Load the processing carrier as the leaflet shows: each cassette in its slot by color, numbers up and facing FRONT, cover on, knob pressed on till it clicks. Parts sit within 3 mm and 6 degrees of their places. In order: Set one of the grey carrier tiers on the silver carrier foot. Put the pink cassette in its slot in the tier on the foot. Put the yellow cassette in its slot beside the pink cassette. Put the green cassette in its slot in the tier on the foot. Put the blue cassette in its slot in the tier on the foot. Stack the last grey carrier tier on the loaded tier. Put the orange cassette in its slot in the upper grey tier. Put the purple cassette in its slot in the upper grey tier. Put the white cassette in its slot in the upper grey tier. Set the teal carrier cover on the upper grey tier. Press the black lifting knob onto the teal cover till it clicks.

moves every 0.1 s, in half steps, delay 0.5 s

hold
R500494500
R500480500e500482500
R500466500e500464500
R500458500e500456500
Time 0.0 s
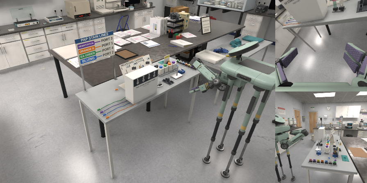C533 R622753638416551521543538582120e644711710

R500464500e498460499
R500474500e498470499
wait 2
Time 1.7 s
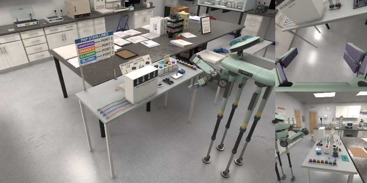C533 R620742640425563518555546570120e646705718

R470524546476524483460
R468526548476524483461e528532543
R469524552478528485500e540508542
R472520556480528486500e537510537
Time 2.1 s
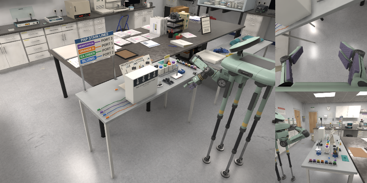C533 R615746647437577513570549551094e650711729

R473518560478530487500
R473518562479530488500
R476514565481532490500
R476508567484534491500
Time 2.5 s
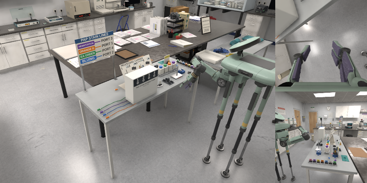C533 R608751657450586508584546528057e655719739

R478502573482534494500
R477498579483534496500e540518530
R479494585485534497500e541512527
R478490589485534497500e538514524
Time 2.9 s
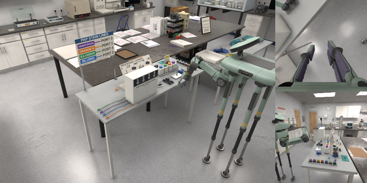C533 R602755670460592503592540502036e662724746

R473486597483534496500e534518521
R469486604482534494500e528512516
R467490604482534492500e519508510
R464496601481532490500e507508504
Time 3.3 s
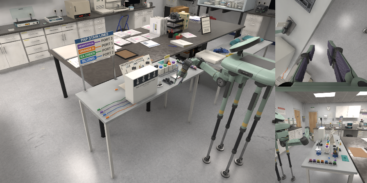C533 R597756685466594500591533474036e669729753

R464506592480530486500e496506499
R469514577482528484500
R478518548487522487500
R487518524491516490500
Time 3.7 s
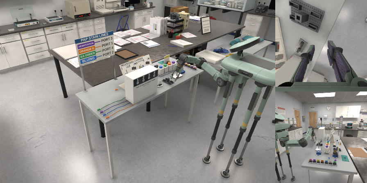C533 R591753705469595496582525448036e676732757

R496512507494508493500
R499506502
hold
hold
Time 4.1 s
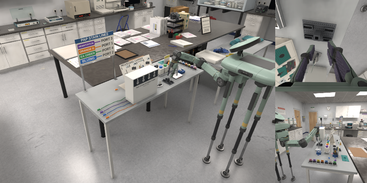C533 R584754725477597488570508428036e675734757

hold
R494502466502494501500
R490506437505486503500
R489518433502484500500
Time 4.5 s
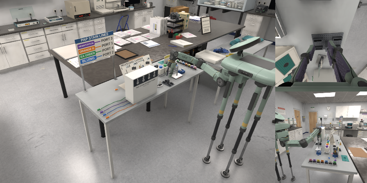C533 R582756728482597484564500423036e673735756

R491532453498490499500
R494542475496496499500e494520499
R498544490498498499500
R500530500
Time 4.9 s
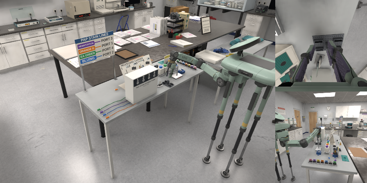C533 R581757724481597485567501426036e673735756

R500514502
hold
hold
hold
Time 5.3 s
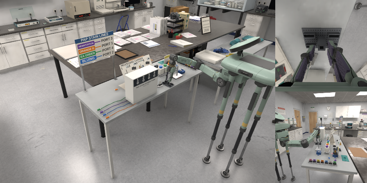C533 R580764715483597483571500430036e669738754

R500500500500500500464
hold
hold
hold
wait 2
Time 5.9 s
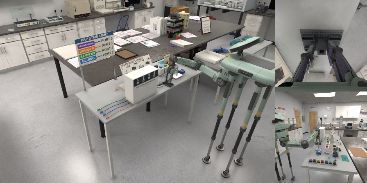C533 R580767715483597483572500430036e669741754

hold
hold
R500482500
R500450500
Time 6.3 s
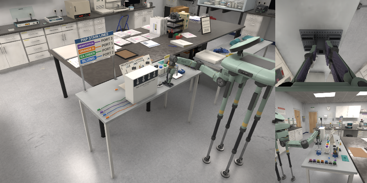C533 R580767715483597483572500430022e669741754

R500424500502502501500
R500420500502508501500e495448489
R503434503505518503500
R509456510509528504500
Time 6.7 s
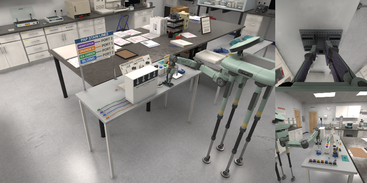C533 R580767715483597483572500430022e669741754

R514470517510536506500
R519472520508538508500
R522470524506536509500
R524470525506536509500e535472510
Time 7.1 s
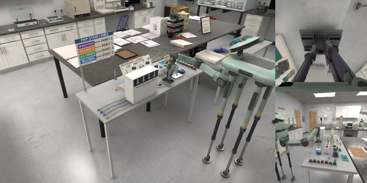C533 R580754715482597484570501428022e667733753

R525472527504538507500e537472510
R525472529502538508500
R527472529502538508500
R527474529499538506500
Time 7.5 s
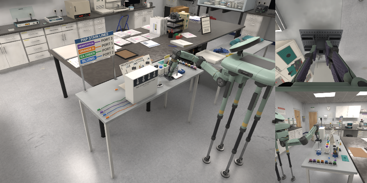C533 R582746718475597495550509414022e672727754

R528474531497538507500
R526476533495538505500
R527476537495538503500e531480503
R529476538492540502500
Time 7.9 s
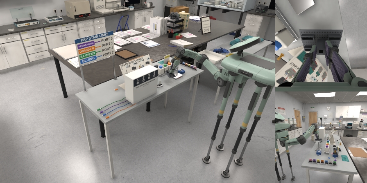C533 R588740724469595506524514404022e680721756

R530476540492538502500
R531476544492538500500
R532478550491538498500
R535478554491538498500
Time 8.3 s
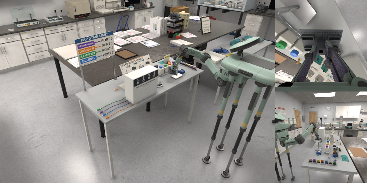C533 R593734731467594513495513401022e686718758

R535480555491538498500e527484500
R535482555491538496500e526482498
R535488554493538496500
R529496547493538496500
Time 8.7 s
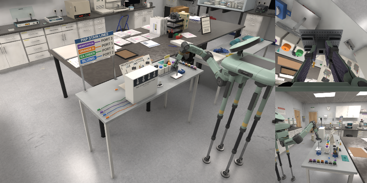C533 R600729740471594517467507406022e692715758

R520508532495532495500
R509524514497518497500
R503528505500510498500
R500518502
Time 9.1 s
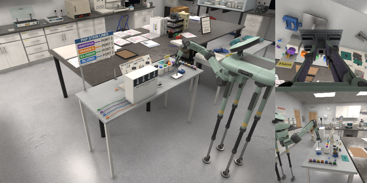C533 R607725751477596518442501419022e697712758

R500506500
hold
hold
R501508498500500502500
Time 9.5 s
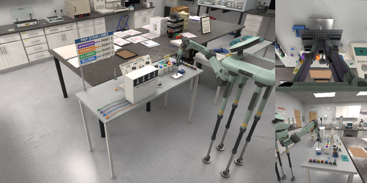C533 R612727758484597518425500433022e699712759

R503518495499500504500e513506505
R503522497e517504504
R502524500e515496501
R500526500e516492498
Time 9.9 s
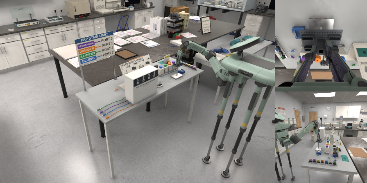C533 R612729759485597518424500435022e699713759

R500532498e513498501
R500548500e512518509
R500564500e511532514
R500570500e511536514
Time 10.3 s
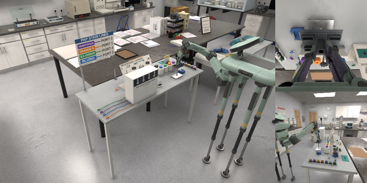C533 R612733758483597518424499435022e702714760

R500568500e511534512
R500568500
R500566500
R500550500
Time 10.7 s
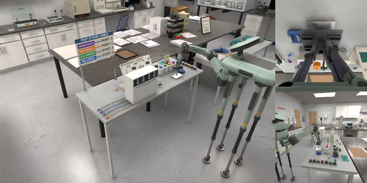C533 R612742758483597518424499435022e705715761

R500532500
R500514500
hold
hold
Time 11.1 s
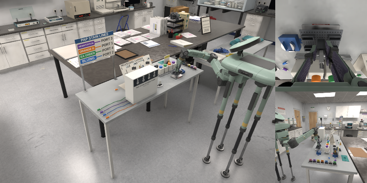C533 R612757758483597518424499435022e707723764

R500502500500502500514
hold
hold
hold
